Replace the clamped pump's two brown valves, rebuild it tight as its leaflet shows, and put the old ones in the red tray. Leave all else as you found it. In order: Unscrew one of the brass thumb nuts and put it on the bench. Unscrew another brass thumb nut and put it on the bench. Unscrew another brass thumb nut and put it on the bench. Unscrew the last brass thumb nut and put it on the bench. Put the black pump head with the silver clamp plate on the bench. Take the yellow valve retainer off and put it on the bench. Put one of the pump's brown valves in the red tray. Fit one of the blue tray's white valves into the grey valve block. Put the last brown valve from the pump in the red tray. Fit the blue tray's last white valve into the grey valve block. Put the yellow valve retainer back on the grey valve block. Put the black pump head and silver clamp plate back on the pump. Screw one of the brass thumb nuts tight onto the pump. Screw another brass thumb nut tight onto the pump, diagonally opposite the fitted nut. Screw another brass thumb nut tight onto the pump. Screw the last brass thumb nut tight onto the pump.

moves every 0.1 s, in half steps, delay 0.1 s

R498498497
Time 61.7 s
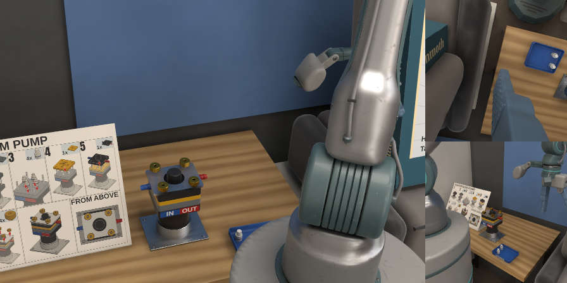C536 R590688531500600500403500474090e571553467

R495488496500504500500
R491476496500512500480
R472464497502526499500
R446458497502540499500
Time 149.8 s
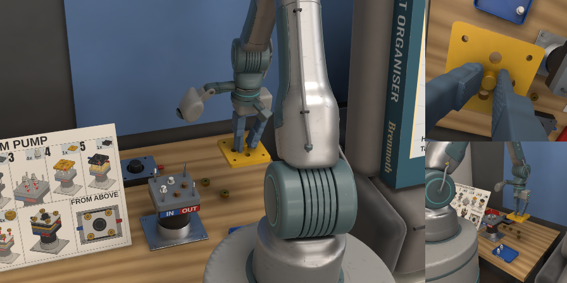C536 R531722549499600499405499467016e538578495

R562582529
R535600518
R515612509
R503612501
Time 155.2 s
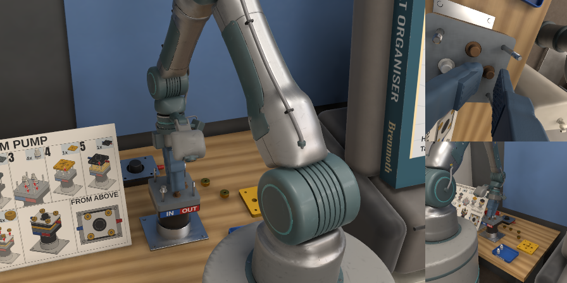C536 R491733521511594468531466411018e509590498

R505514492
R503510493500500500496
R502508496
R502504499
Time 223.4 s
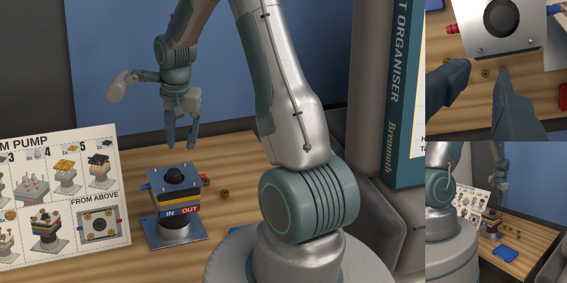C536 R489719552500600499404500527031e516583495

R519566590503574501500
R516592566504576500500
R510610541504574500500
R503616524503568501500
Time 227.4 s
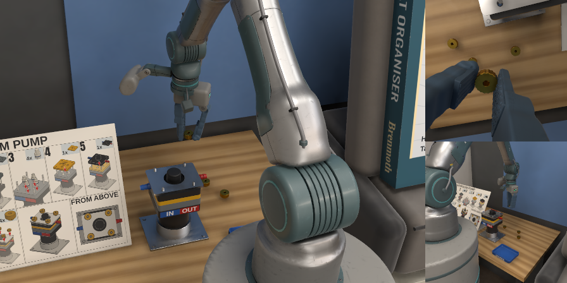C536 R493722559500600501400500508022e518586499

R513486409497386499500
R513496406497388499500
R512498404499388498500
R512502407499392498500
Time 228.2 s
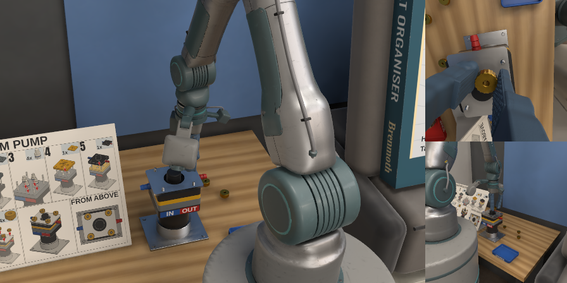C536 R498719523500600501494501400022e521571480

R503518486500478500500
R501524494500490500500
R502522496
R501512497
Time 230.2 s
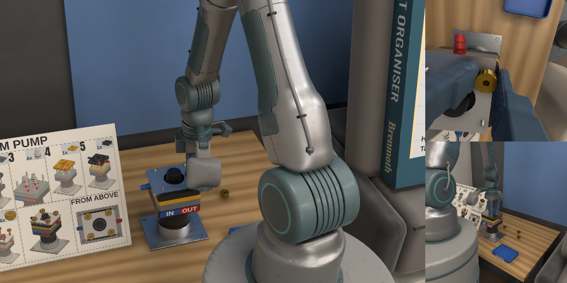C536 R501728520500600499515499401022e518575486

hold
hold
hold
hold
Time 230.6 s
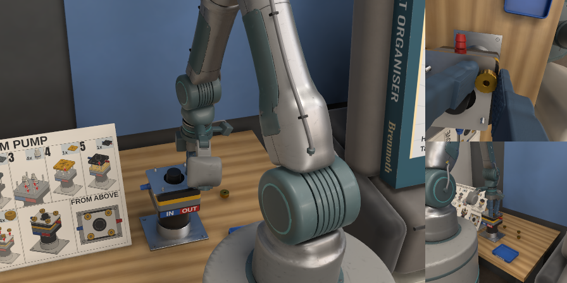C536 R501727520500600500515500401022e519575485

hold
R501500497
hold
R500498496
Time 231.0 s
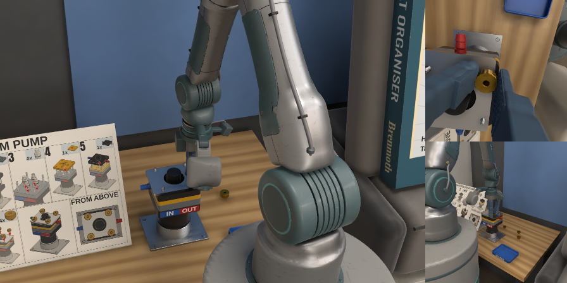C536 R501727520500600500515500401022e519575485

hold
R502498496
R503498498
hold
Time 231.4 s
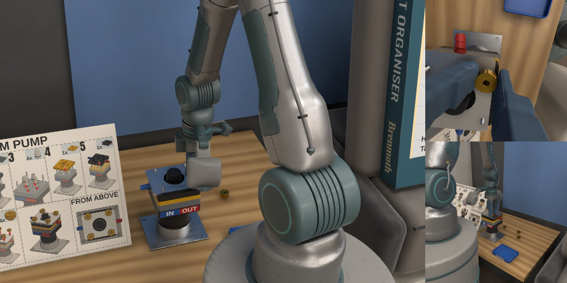C536 R501727520500600500515500401022e519575485

R502498499
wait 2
R501502497
R501506497
R501508497
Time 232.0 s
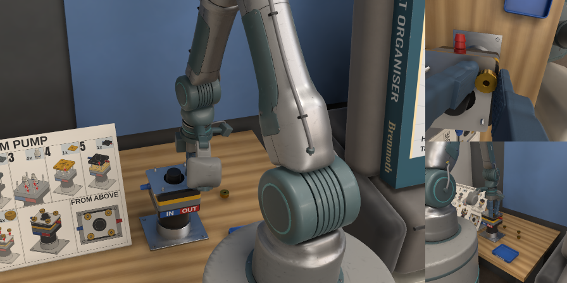C536 R501728520500600500515500401022e518575486

R502498499
hold
hold
hold
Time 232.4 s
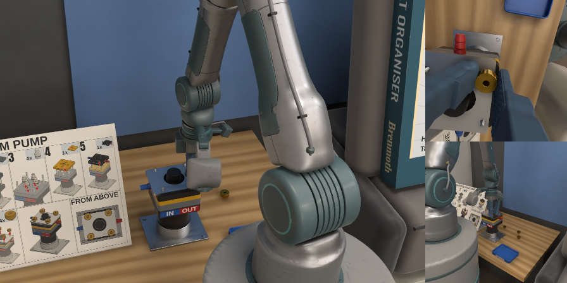C536 R501728520500600500515500401022e518575486

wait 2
R498498497500530500500
R495498496500564500500
R492500498500588500500
R493500500501600502500
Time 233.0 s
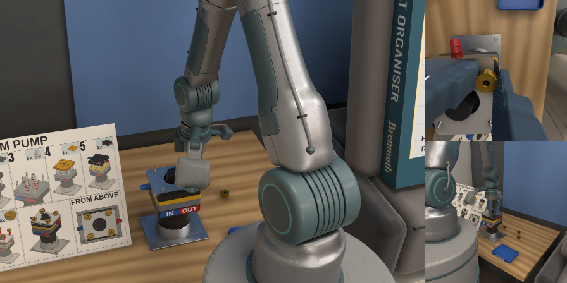C536 R500728520500600500492500400022e518575486

R492500503501606502500
R492500503501608502500
R493500504501608502500
R496500505501608502500
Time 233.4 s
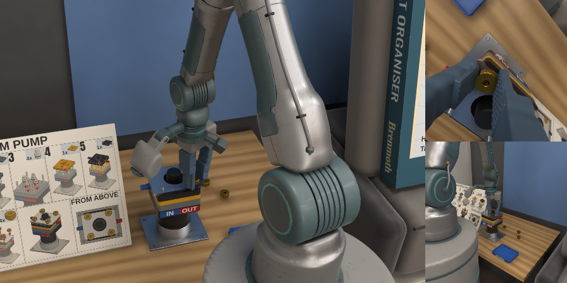C536 R498728521501600500425501434022e517576486

R497498507501608502500
R500498507501606502500
R502498506501596502500
R503500505503578501511
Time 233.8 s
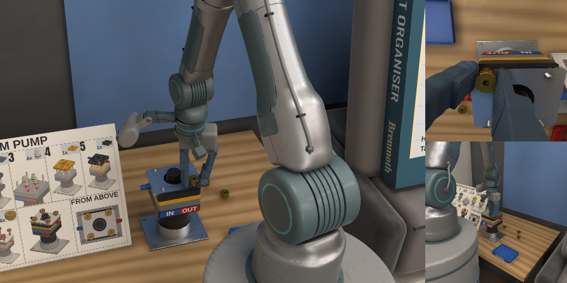C536 R497728523500600499400500508022e517577487

R501498502503546501500
R498498501500516500500
R502496503500502500500
R507498507
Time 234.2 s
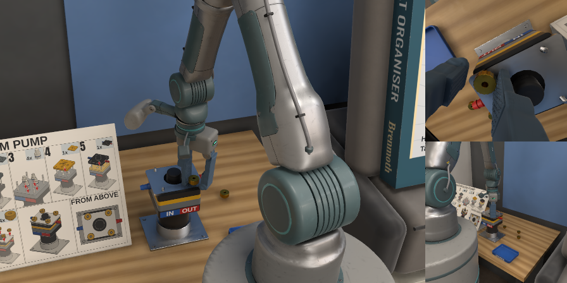C536 R497728524500600500410500544033e517577487

R516498514
R522498519
R527498513
R535498503
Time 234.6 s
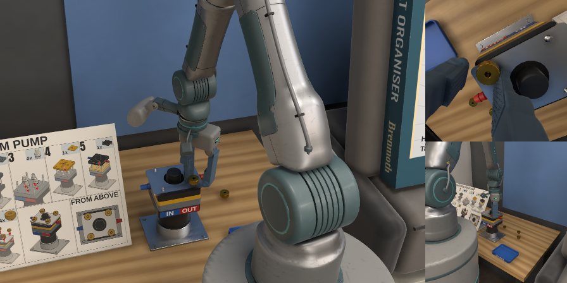C536 R499728527500600500410500544033e518577489

R537498488
R532498472
R519498467
R511498457
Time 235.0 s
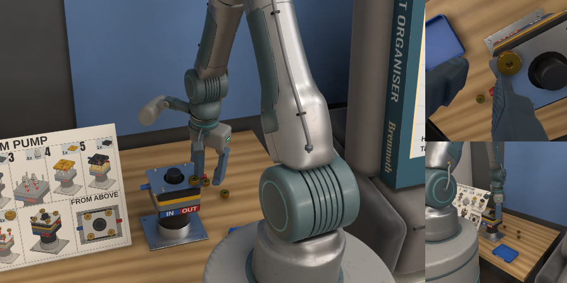C536 R505728528499600501410499544033e522576489

R498498456
R490500466
R483500473
R473500480
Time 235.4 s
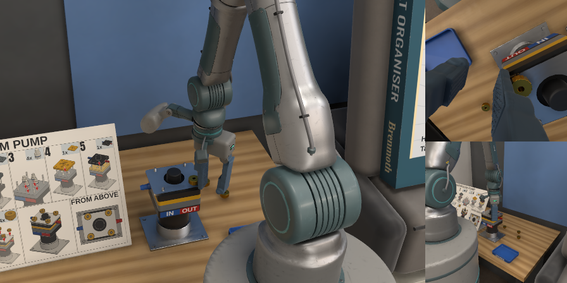C536 R507728520500600500410500544033e521575487

R467500486
R467500490
R468498499
R468498513
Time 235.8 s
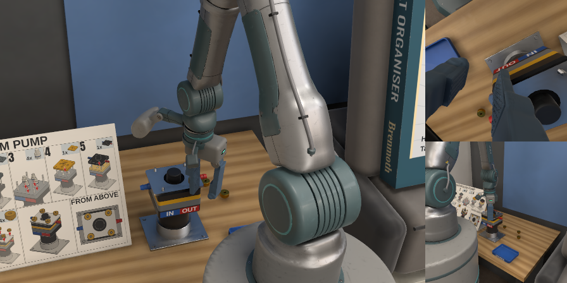C536 R502728516501600500410501544033e518575485

R477498524
R489498531
R507498536
R520498535
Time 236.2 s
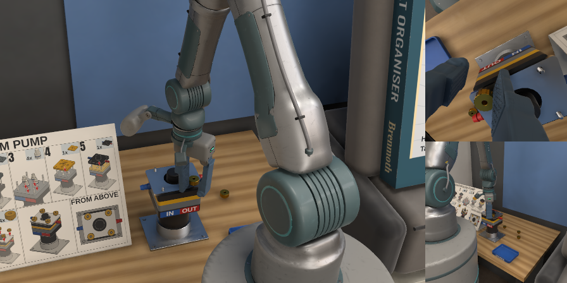C536 R496728519501600500410501543033e515576486

R522498531
R523498525
R524498518
R530498509
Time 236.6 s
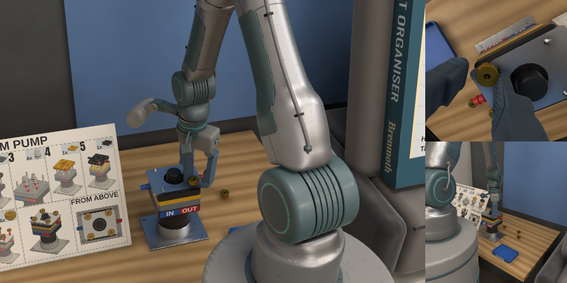C536 R499729526500600500410500544033e518577489

R534498497
R536498482
R527498468
R516498461
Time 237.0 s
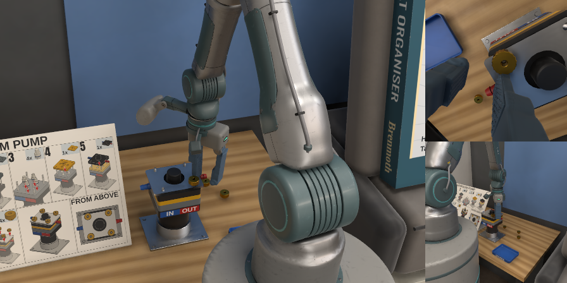C536 R504729528500600501410499544033e521577490

R505498459
R495498463
R488498470
R478498474
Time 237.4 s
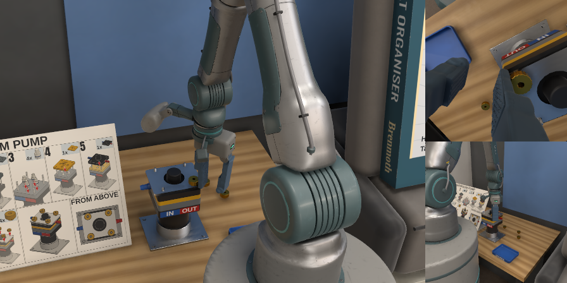C536 R507729521500600500410500544033e522575487

R470498479
R465500487
R470500493
R468498506
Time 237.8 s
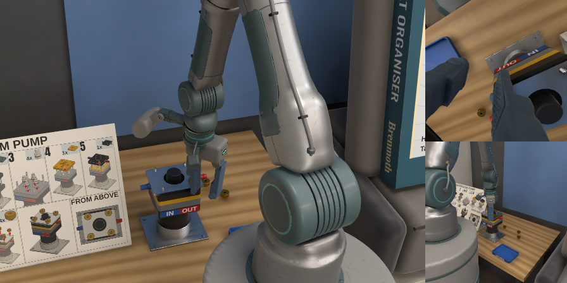C536 R502729516501600500410501544033e518575485

R474498519
R483498525
R498498534
R511498536501496502497
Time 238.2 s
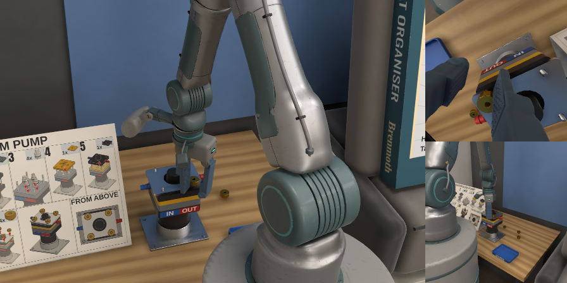C536 R496729517501600500410501543033e515576485

R511498521501472502500
R502498506501444502500
R497498495502420499500
R498498489502406499500
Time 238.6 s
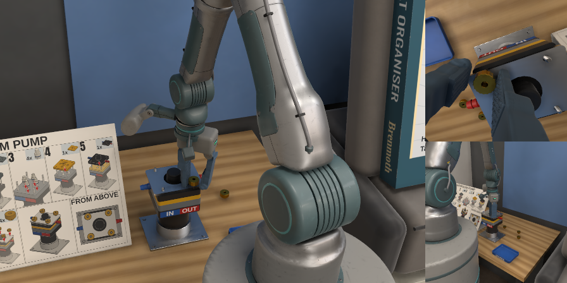C536 R497729523500600500403500524030e516577487

R503498486500402500500
R506498487500400500500
R509498487500400500500
R510498486499400498500
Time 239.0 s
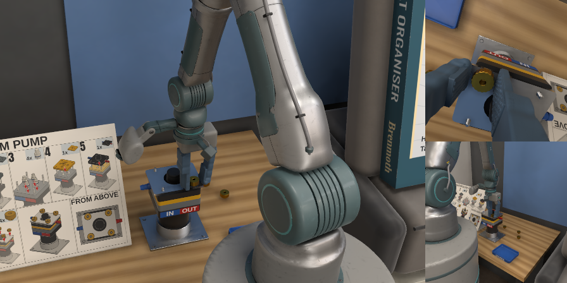C536 R497729521500600501411500454030e516577486

R512498490499402498500
R512498492500404500500
R511498495498414501500
R512498497499428498482
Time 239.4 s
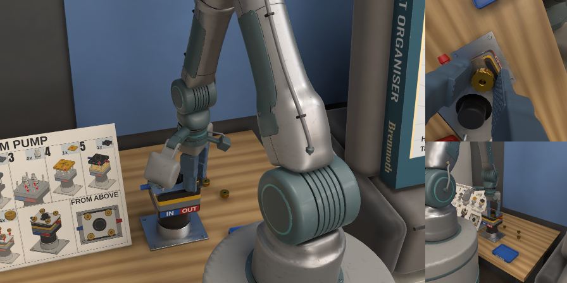C536 R499729519500600501465501406030e517576486

R507498500499458498500
R504498502
hold
hold
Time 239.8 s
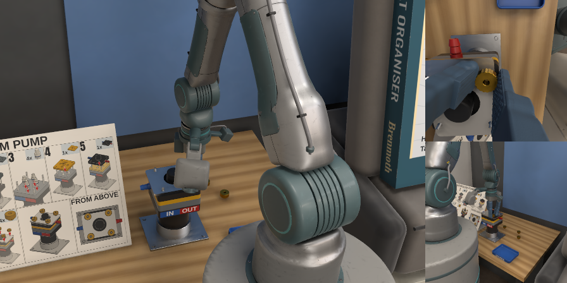C536 R500729520500600500499500400022e518576486

hold
hold
R500498496502532499500
R496498498502564499500
R494498499500588500500
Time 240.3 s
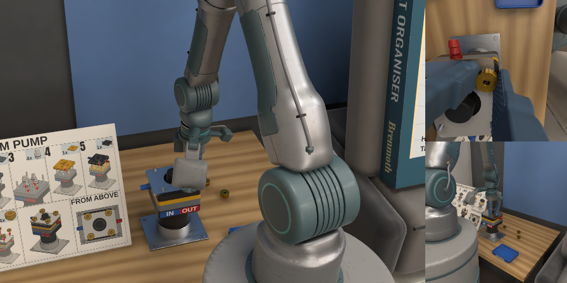C536 R500729520500600500491500400022e518576486

R494498502501600502500
R494498502501608502500
R495498503503608501500
R496498505503608501500
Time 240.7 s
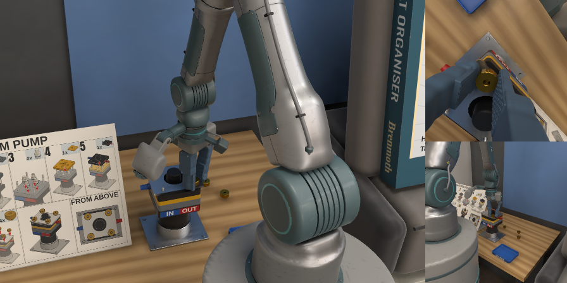C536 R498729521500600499429500430022e517576487

R499498506501608502500
R502498506500608500500
R502498506500608500500
R503498505502610499500
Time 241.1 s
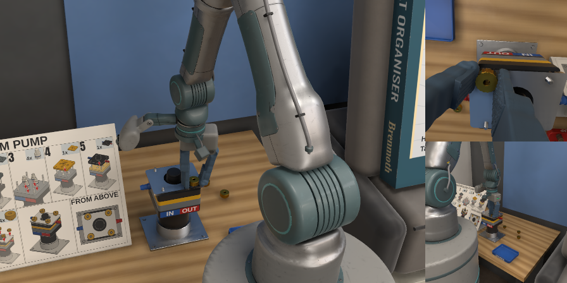C536 R498729523500600500400500501022e517577488

R506498506502610499500
R508498505502608499500
R508498502502608499500
R508498502500608500500
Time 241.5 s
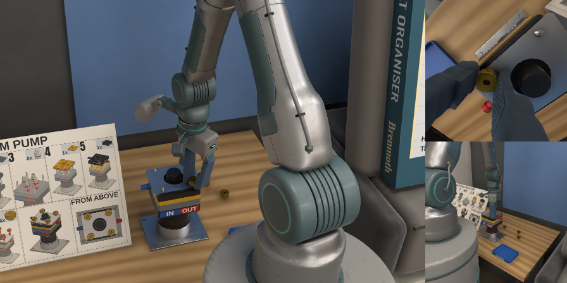C536 R499729525500600500431500572022e517577488

R510498501500606500500
R509498499500596500500
R508498497499578498500
R499498498500482500500
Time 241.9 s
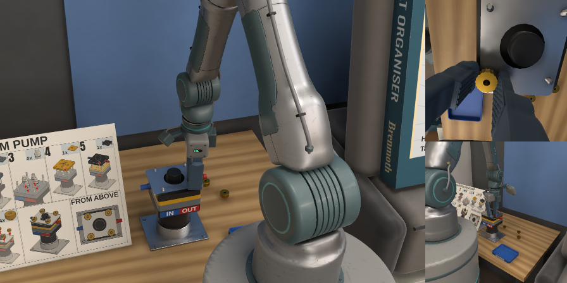C536 R500729525499600500498500600022e519577489

hold
hold
hold
hold
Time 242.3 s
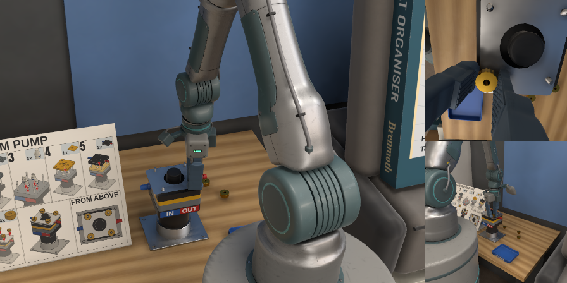C536 R500729525500600500491500600022e518577489

R502498499500522500500
R502498499500546500500
R505498497500566500500
R505498497500576500500
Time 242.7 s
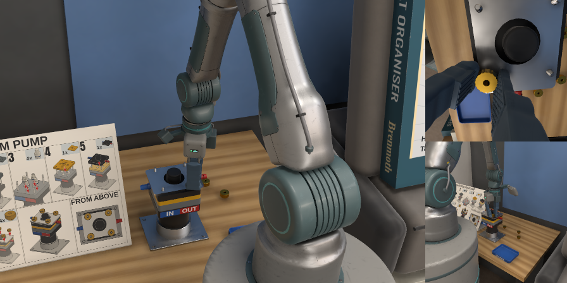C536 R501729525500600500511500599022e519577489

R507498496498574501500
R505498497498562501510
R504498495499538498508
hold
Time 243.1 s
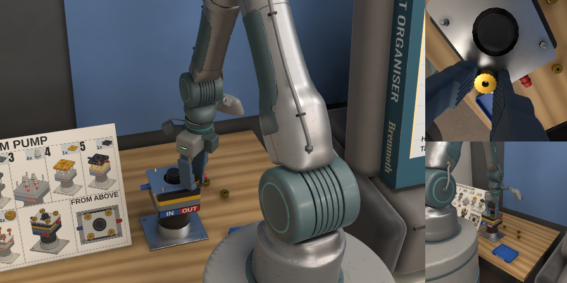C536 R502729525499600500554500584023e519577489

hold
hold
R502496496
R503492498
R502480499500498500500
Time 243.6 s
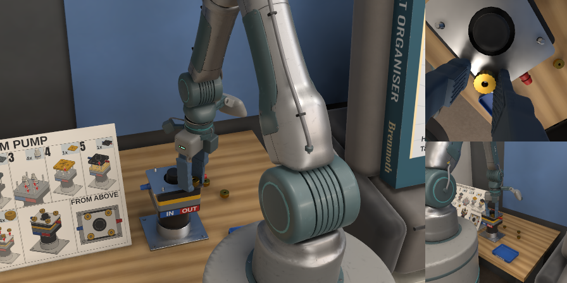C536 R502729525500600500557500582031e519577489

R500468500501492502500
R503460501500478500500
R505456504500462500500
R505462518500436500500
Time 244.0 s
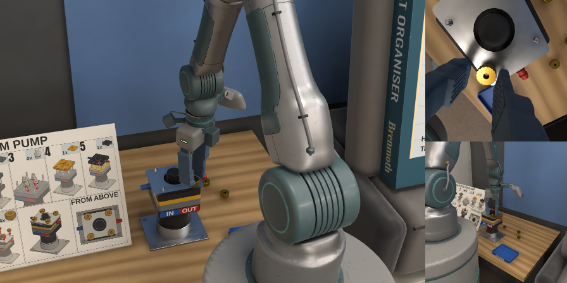C536 R502722526500600500547500588031e522572483

R507474533500414500500
R510484546500398500500
R513490553500388500500
R512494556500384500500
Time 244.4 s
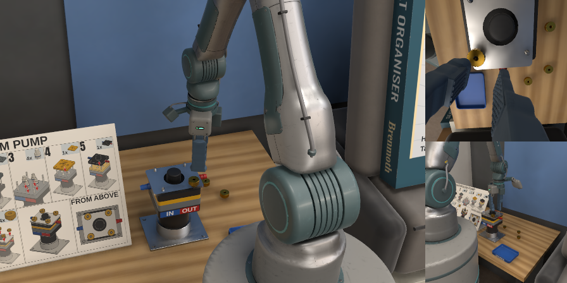C536 R503718532500600500493500600031e524572484

R513496558501382502500
R513496558501382502500
R513496558501384502500
R511498557501384502500
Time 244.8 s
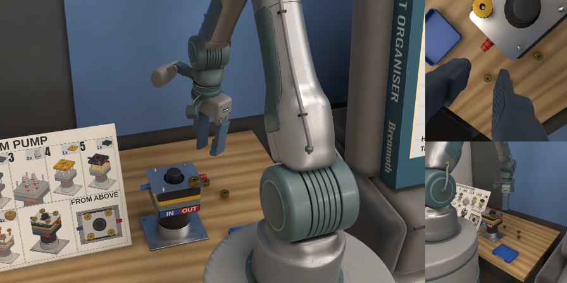C536 R506717545500600499419500559031e526576490

R512500556503382501500
R513508553502382499500
R511518550500382500500
R510534546500384500500
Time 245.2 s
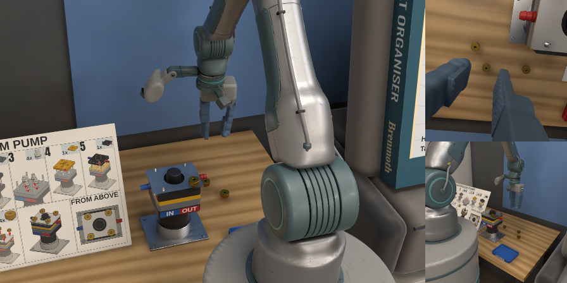C536 R508718557500600500403500476031e527581497

R509548540500384500500
R506566532503382501500
R505582526503384501500
R504600517502388499500
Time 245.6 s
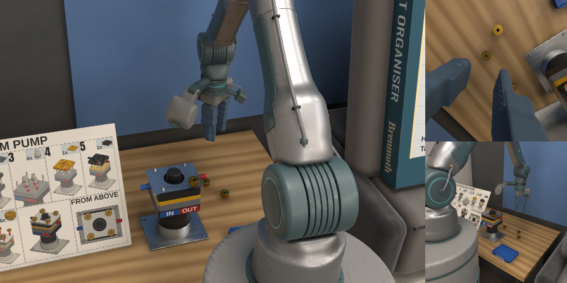C536 R510729566499600499457499410031e527590506

R501610509502394499500
R500604500500410500500
R501588497502428499500
R501562497503450501500
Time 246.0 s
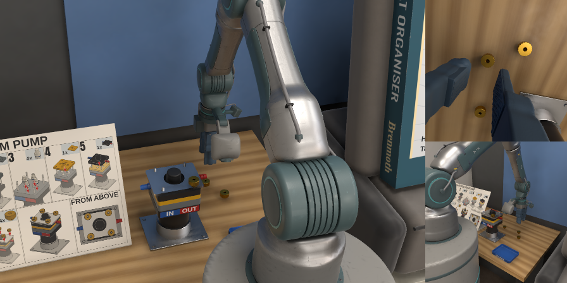C536 R510751569499600499532499405031e524606517

R499538498503468501500
R499516498
R500504496500496500500
R501498497
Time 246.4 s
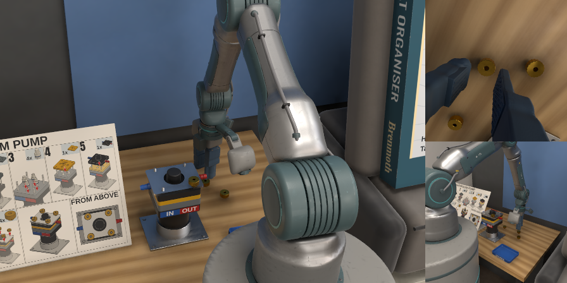C536 R510761569500600500556500417031e523614521

hold
R502500499
R502510499
R502522499502500499500
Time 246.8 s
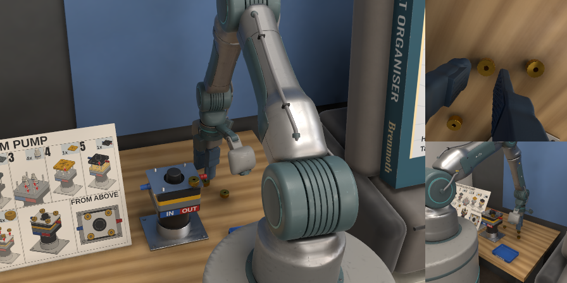C536 R510761569499600500556500417031e523614521

R503530501
R500532500
R500530500
R501524497500500500488
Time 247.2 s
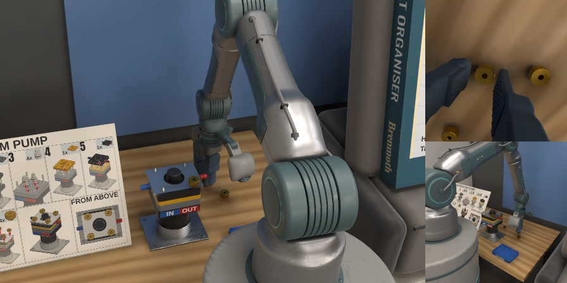C536 R510768569500600500556500417031e523619523

R500512500
R499502503
hold
hold
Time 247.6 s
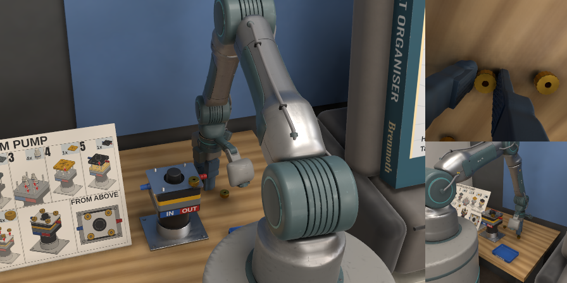C536 R510771570500600500556500417023e522622525

R499496498
R499496498500500500495
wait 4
R500498496
hold
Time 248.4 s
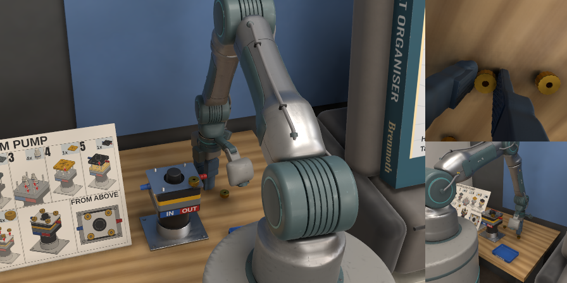C536 R510771570500600500556500417023e522622525

hold
hold
R500482500
R500464500500496500500
R501438497500484500500
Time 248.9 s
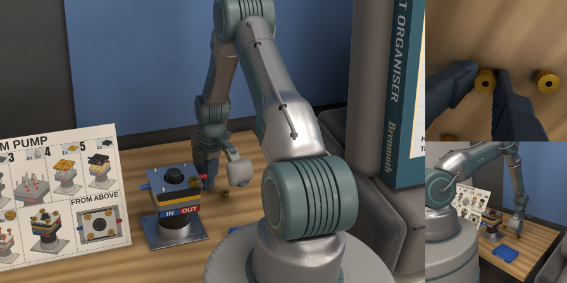C536 R510770570500600500556500417023e522621524

R502416496500472500500
R501392497500462500500
R500378496500456500500
R496372491500452500500
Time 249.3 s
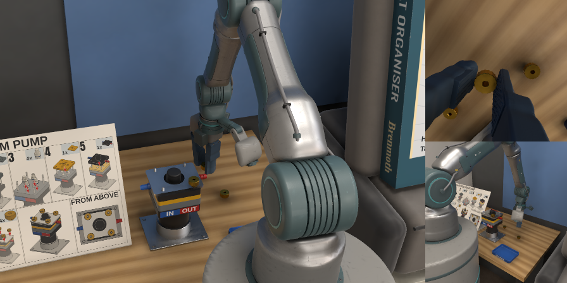C536 R510754570500600500571501429023e524608518

R488374481499448498500
R471386462499442498500
R455402441499438498500
R439434420499438498500
